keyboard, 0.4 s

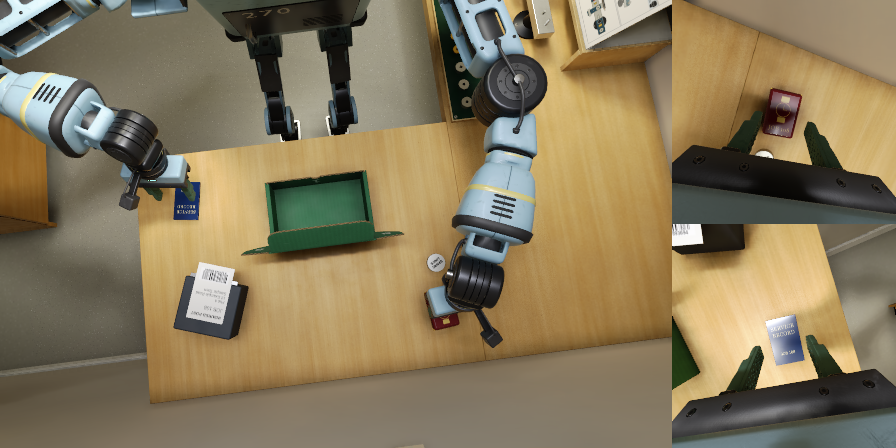R -347 874 178, 0 96 -27, -100 0 2, 60. L 225 867 -58, 5 96 -26, -97 -2 -23, 59. Base. Camera 1827, 0 99 13, 100 0 0

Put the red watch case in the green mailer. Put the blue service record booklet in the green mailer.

R> d2 f33 w4 z12 L> f34 w1 e1 z15
